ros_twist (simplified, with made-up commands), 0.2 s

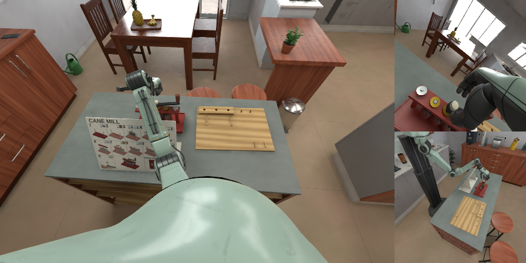R 679 363 230, 7 1 -100, 99 14 7, 49, tips 19 23 148, 30 91 150, 8 90 150, -13 48 79. Base. Head 11 56. Camera 100 13 848, 55 11 -83, 19 -98 0

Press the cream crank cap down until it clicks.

twist: {linear: {x: -0.111, y: 0.076, z: 0.105}, angular: {x: -0.01, y: 0.11, z: 0.21}}
gripper: {position: 0.050}
thumb: {thumb_x: 0.000, thumb_y: 0.000, thumb_z: 0.000}
index: {index_x: 0.000, index_y: 0.000, index_z: 0.000}
middle: {middle_x: 0.000, middle_y: 0.000, middle_z: 0.000}
ring: {ring_x: 0.000, ring_y: 0.000, ring_z: 0.000}
cmd_vel: {linear: {x: 0.000, y: 0.000}, angular: {z: 0.00}}
head: {pan: 0.00, tilt: 0.00}
